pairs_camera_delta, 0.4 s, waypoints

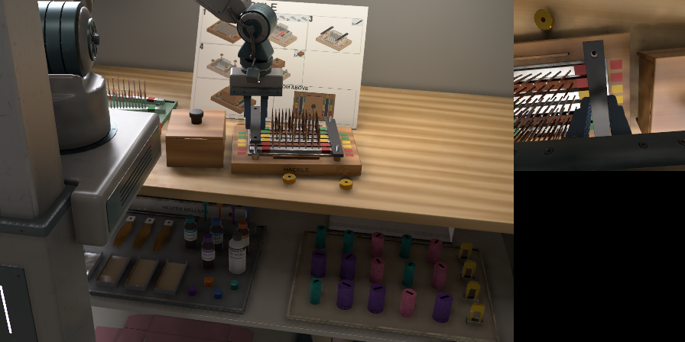R -3 -106 1465, -2 87 49, -100 -1 -1, 21. Base. Camera 716, 2 -87 -49

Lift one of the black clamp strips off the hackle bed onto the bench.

position x=+52 y=-27 z=-27 rotation rx=-0.1 ry=-0.1 rz=+0.0 grip=-21 | base forward=+0 left=+0 turn_left=+0.0
